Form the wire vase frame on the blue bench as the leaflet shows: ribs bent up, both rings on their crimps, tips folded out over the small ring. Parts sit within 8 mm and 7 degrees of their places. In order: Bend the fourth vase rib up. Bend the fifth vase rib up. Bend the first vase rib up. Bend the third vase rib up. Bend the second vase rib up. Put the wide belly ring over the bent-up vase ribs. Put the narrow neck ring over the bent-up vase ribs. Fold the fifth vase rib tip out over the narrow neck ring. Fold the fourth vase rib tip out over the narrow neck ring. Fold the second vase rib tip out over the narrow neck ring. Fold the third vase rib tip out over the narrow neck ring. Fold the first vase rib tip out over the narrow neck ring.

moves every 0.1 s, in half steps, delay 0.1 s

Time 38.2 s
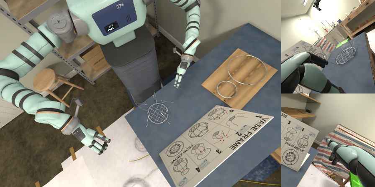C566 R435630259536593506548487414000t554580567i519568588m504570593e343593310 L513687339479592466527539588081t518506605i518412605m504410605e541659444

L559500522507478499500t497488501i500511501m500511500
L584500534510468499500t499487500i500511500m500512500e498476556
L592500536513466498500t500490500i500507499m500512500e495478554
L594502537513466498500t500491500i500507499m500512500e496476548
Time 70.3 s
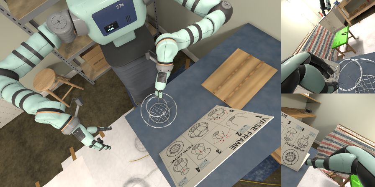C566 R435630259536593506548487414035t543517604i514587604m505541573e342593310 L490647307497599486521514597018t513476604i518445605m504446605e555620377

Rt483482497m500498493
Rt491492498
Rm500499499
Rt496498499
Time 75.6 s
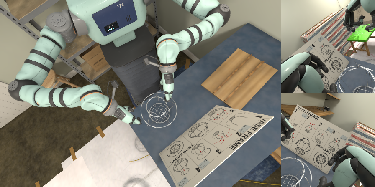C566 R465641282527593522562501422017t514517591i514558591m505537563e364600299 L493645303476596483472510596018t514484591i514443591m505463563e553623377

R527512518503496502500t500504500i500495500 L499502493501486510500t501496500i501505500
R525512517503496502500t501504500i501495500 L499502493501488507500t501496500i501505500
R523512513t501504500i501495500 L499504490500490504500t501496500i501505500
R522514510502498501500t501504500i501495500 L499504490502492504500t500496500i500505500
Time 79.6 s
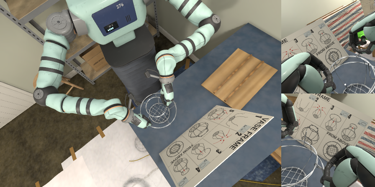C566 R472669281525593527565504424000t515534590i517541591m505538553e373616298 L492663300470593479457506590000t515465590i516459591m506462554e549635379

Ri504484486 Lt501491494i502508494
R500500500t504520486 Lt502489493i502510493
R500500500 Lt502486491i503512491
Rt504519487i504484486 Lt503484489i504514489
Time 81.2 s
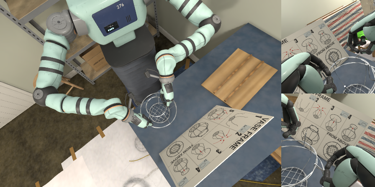C566 R472668281524593527565505424000t515531589i517547591m505537554e373615298 L492663300470593479457506590000t514470590i516452592m506463555e549635379

R498460496t500497500m500500505 L498458496t500502500i499498500
R500456504499506502500t500500501m500499504 L500454496503504502500m500500502
R504460521493518505500i500499500 L499458493509510505500
R508466534489526507500m500500501 L500468491511514509500t500499500
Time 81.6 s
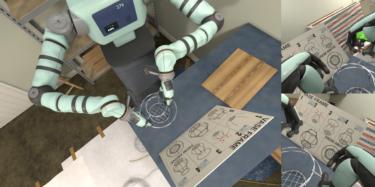C566 R472660282524593526564505423008t514525590i515554592m505537561e372611297 L492655300469593480458505591006t514474590i515447592m505464562e550629376

R510472543489528507500t500501500 L500480491512514511500
R511478545489528507500i500499500 L500492491512514511500
R511484545486528508500 L495502493513514510500
R512488544486528508500t500501500 L491508495513514510500
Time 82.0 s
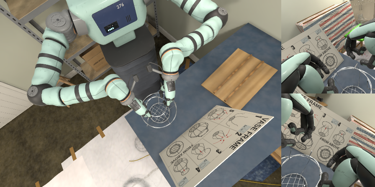C566 R474654291523596512546500411006t514526591i515553592m505537562e378606296 L492650299461592492468494595006t514473590i515447592m505464562e552625375

R512490536488528509500i500499500 L489512499512514511500
R508494523492522507500 L491512500508512509500
R502498508495510504500 L494506499
hold
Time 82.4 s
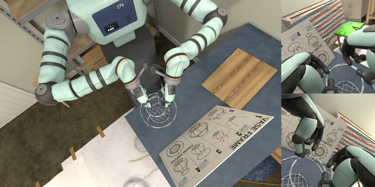C566 R477651299520598499528494404005t514527591i515552592m505537562e390603295 L490652300454588504479484596006t514473590i515447592m505464562e551625375

R498502496
hold
R499508497t500504500i500495500 L500506496t500496500i500505500
R500516500 L504516498
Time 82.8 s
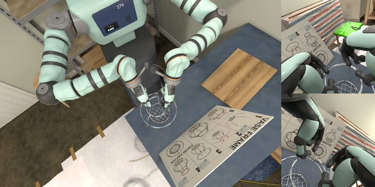C566 R476651299519598498527493404005t514527591i515552592m505537562e391603295 L489652300453588504479484596006t514473590i515447592m505464562e551625375

R498524499500502500500t500504500i500495500 L504526500
R498532496t500503500i501495500 L503536499t500498500i501505500
R498530496t500503500i501495500 L503536499t500498500i501505500
R497520498t500504499 L504520498t500497500i501505499
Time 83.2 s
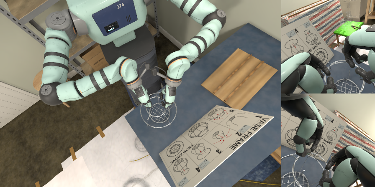C566 R477656300518598498527493404000t514531591i516546592m505537562e392606295 L490657300453588504479484596000t514470590i515452592m505464562e551628376

R495512497t500504499i500498499 L504510498t500497500
R495510497t500504500 L504506498t500496500
R491508500t500501499i500497498m500500499 L503510499t500496500
R482506504t501501499i501496498m500500497 L503516499t500498499i500502499
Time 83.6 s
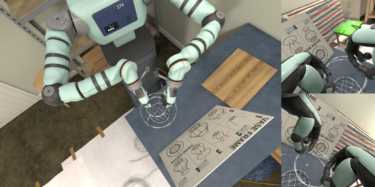C566 R476660300519598498527493404000t514534591i516544592m505537562e391608296 L491660300453588504479484596000t514467591i516456592m505464562e551630378

R477502503 L502516497t501497498i501504498m500500497
R476500502m500500497 Lt501496497i501506497
R480502498500494500500t501507496i501493496 L500504500501496498500t501491494i501509494
R486502488500484500500t501513492i502488492m500500497 L499502506501486498500t501490494i501509494m500500497
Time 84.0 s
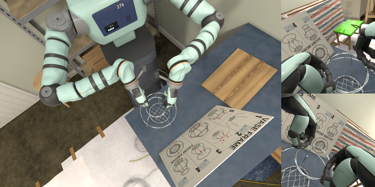C566 R472660301519598498527493404000t515534591i517542591m505537559e388608295 L492663300453588504479484597000t515465590i517458591m505464560e551631379

R491500479502476501500t502516489i503485488 L498500508500476500500t502488492i502511492
R492500473502472501500t503518487i504484486m500500497e468488500 L495500509500470500500t502486491i502512491m500500497
R493502471501470498500t503519485i504483484e471488502 L494500510500468500500t502484489i503514489m500500497
R493502471501468498500i504483485m500500498 L494500510500468500500t503483487i504515487
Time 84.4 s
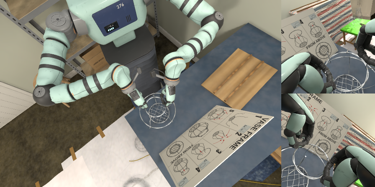C566 R470660298518598501542493409000t515534591i516541591m505537556e381607296 L490663303453588497464484592000t515465590i516458591m505464557e551633379

R497502469500466500500t503520485i504482484m500500498 L491500511502466501500t503481485i504517485m500500498
R499500465500464500500m500501498 L490500510503464499500m500499498
R504500465501462498500 L486500508501462498500t503480485i504518485
R508500465501462498500 L484500507498462499500
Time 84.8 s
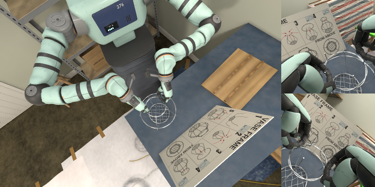C566 R471660293517598506564493423000t515534590i516541591m505537554e374605296 L488663305455588486442483580000t515465590i516459591m505463554e548634377

R505500471500472500500 L488498505498470499500i504518484
R501500482500486500500 L495498502500484500500t504479484m500500499
L500500500
hold
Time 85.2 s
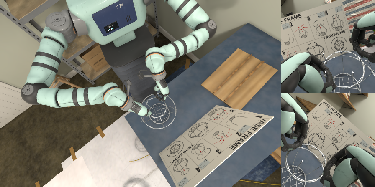C566 R472660289516598510578494438000t515534590i516541591m505538553e374603296 L485663306460588476427484566000t515465591i516458592m505462553e544636374

hold
R490502485
R482504478
R481508478
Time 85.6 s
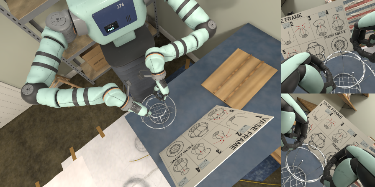C566 R472660289516598510578494438000t515534590i516541591m505538553e373603296 L485663306460588476427484566000t515465591i516458592m505463553e544636374

R480514479
R481520480
R486524480
R490528485
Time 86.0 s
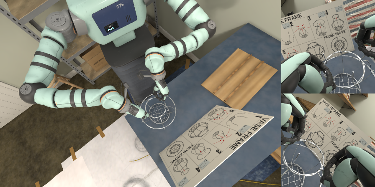C566 R469662287516598509578493438000t515534590i517541591m505538553e371604297 L485663306460588476427484566000t515465591i516458592m505463552e544636373

R493532487
R497536489
R500536491 L503502495
R502534492
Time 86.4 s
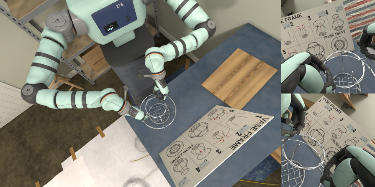C566 R468666286516598509578493438000t515534590i517541591m505538553e370606297 L485663306460588476427484566000t515465591i516458592m505463552e544636374

R501534494t503520487i504483486 L502500492
R502530497
Rt503520486 L502500492
R501506498 Lt503481486i504517485m500500501
